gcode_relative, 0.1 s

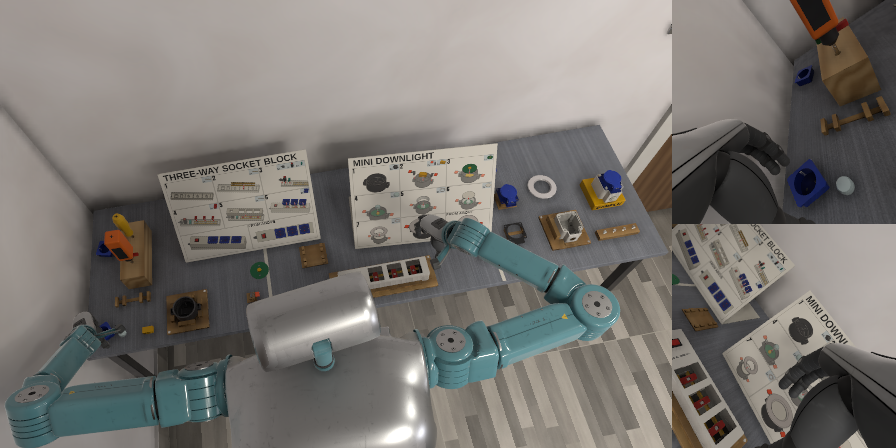R 411 -297 234, 0 0 -100, 94 34 0, 67, tips 15 6 124, 21 88 125, 4 88 125. L 349 616 76, 0 0 -100, -83 -55 0, 63, tips 15 -8 124, 21 -86 125, 4 -86 125. Base. Camera -215 -29 1498, 50 -3 -87, -13 -99 -4

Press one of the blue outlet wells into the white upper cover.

T1 G91 G1 X0.0 Y0.0 Z0.0 A0.0 B0.0 C0.0 S66.9
T2 G91 G1 X7.6 Y4.4 Z-8.2 A0.0 B0.0 C-0.3 S63.1
